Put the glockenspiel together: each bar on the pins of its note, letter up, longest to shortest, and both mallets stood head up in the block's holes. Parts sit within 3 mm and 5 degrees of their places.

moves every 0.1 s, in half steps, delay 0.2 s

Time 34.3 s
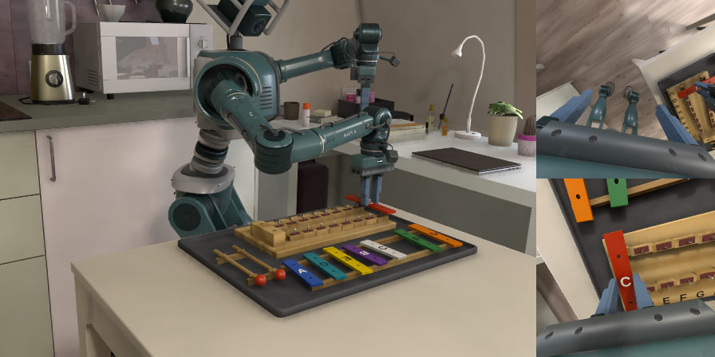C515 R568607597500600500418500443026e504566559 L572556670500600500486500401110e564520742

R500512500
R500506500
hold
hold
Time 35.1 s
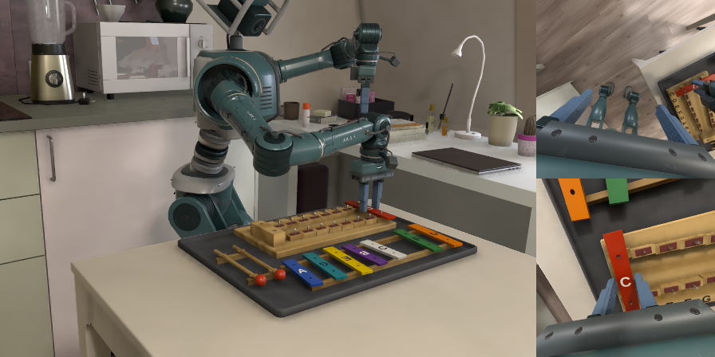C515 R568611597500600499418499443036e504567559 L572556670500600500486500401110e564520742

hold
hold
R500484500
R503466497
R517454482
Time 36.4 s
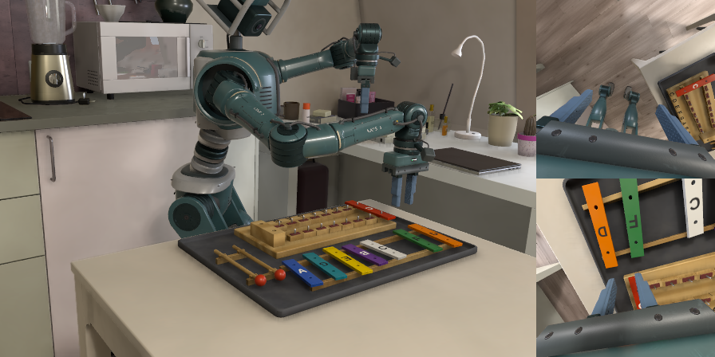C515 R586602577499600500415499447033e514562563 L572556670500600500486500401110e564520742

R561510437498504500500
R547522454498504500500
R530532471
R517534484
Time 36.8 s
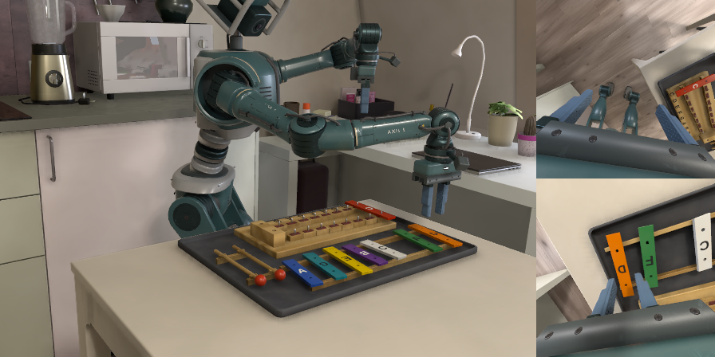C515 R598603564500600501414500449033e526557571 L572556670500600500486500401110e564520742

R506526493
R500516498
hold
hold
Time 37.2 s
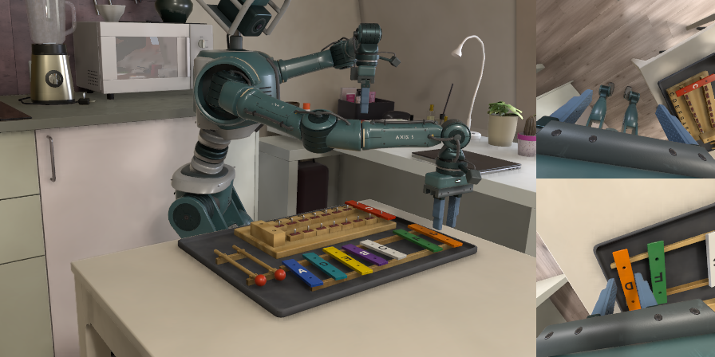C515 R604609559500600500413500450033e531557576 L572556670500600500486500401110e564520742

hold
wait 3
R500508500
R500516500
R500522502
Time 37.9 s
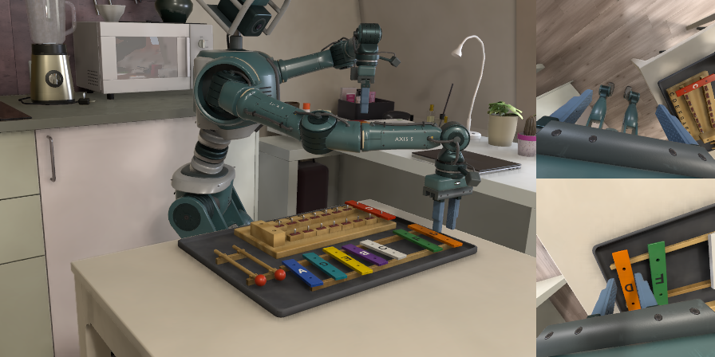C515 R604610559500600500413500450033e531557576 L572556670500600500486500401110e564520742

R500522502
R500518500
R500512500
R500508500
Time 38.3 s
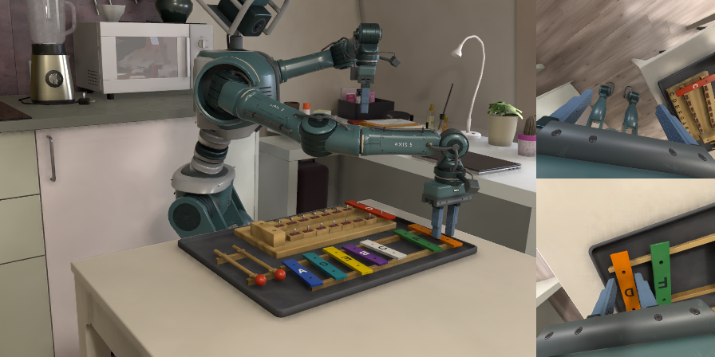C515 R604614559500600500413500450033e531559577 L572556670500600500486500401110e564520742

hold
hold
R500498500500500500488
hold
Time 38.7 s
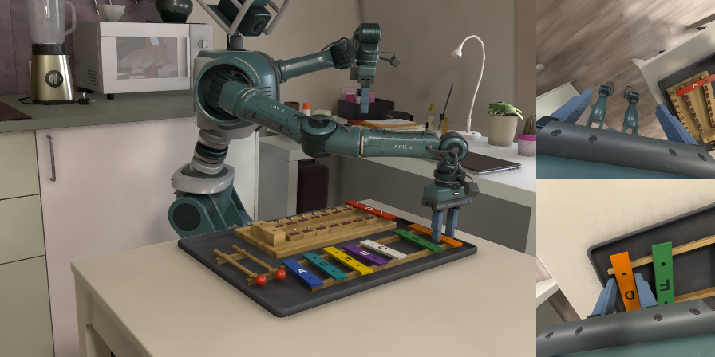C515 R604616559500600500413500450033e531560577 L572556670500600500486500401110e564520742

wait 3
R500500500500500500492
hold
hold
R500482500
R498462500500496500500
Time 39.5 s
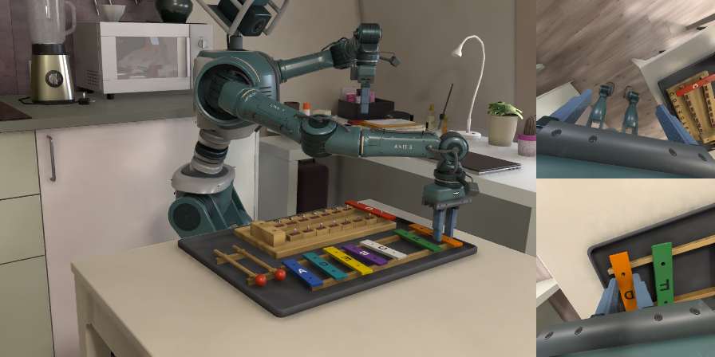C515 R604615559500600500413500450026e531560577 L572556670500600500486500401110e564520742

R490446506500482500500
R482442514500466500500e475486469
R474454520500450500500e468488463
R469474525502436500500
